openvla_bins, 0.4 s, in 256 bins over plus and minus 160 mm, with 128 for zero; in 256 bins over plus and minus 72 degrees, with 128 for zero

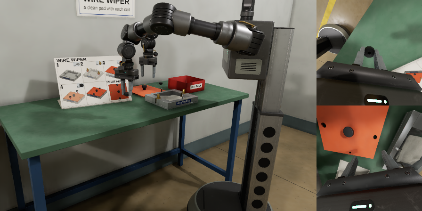R -68 -202 1734, -2 95 31, 92 13 -36, 70. L -156 -64 1298, -2 95 31, -92 -14 37, 27. Base. Camera 481, 2 -95 -31

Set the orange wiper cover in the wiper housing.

110 113 181 127 162 140 163 128 128 128 128 128 128 1 128 128 128
